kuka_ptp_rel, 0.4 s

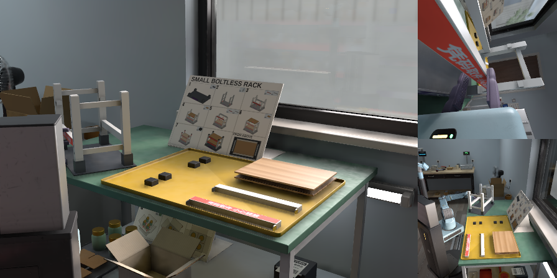R joints -69 91 -103 121 -9 53 150, 439 -53 109, -12 -99 0, 0 0 100, 34. Torso joints 413. Base. Camera -1157 -288 492, 95 -16 -26, -17 -99 0

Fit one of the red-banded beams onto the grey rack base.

PTP_REL {A1 -2.20, A2 0.42, A3 -0.88, A4 0.18, A5 -1.10, A6 1.78, A7 -0.94}
